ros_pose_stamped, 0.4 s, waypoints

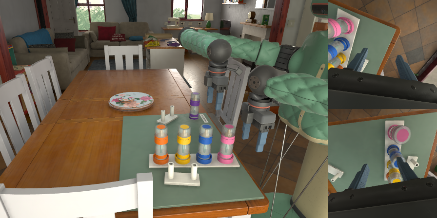R 591 35 1029, 0 1 -100, -7 100 1, 67. L 547 270 985, 0 0 -100, -6 100 0, 69. Base. Camera 959 870 1393, -17 -90 -40, -98 19 1
right_pose: {position: {x: 0.5911, y: 0.0355, z: 1.0288}, orientation: {x: -0.033, y: 0.999, z: 0.004, w: 0.001}}
right_gripper: {position: 0.0668}
left_pose: {position: {x: 0.5470, y: 0.2695, z: 0.9855}, orientation: {x: 0.032, y: -0.999, z: 0.000, w: 0.002}}
left_gripper: {position: 0.0686}
base: {forward: 0.0000, left: 0.0000, turn_left: 0.000}

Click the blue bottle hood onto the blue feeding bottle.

right_pose: {position: {x: 0.5859, y: 0.0286, z: 1.0357}, orientation: {x: -0.033, y: 0.999, z: -0.001, w: 0.000}}
left_pose: {position: {x: 0.5474, y: 0.2704, z: 0.9851}, orientation: {x: 0.033, y: -0.999, z: 0.000, w: 0.002}}
base: {forward: 0.0000, left: 0.0000, turn_left: -0.001}
